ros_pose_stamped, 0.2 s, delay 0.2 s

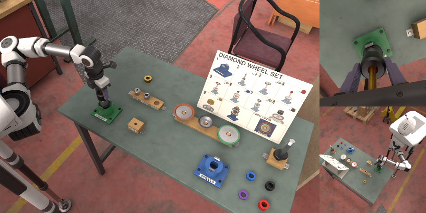R 576 9 145, 2 0 -100, 5 -100 0, 49. Base. Camera 229 -700 1007, 44 43 -79, 70 -72 0
pose: {position: {x: 0.5764, y: 0.0089, z: 0.1449}, orientation: {x: -1.000, y: -0.023, z: -0.010, w: 0.001}}
gripper: {position: 0.0493}
base: {forward: 0.0000, left: 0.0000, turn_left: 0.000}

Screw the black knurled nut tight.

pose: {position: {x: 0.5755, y: 0.0090, z: 0.1438}, orientation: {x: -0.904, y: 0.428, z: -0.007, w: 0.010}}
gripper: {position: 0.0357}
base: {forward: -0.0001, left: 0.0000, turn_left: 0.000}
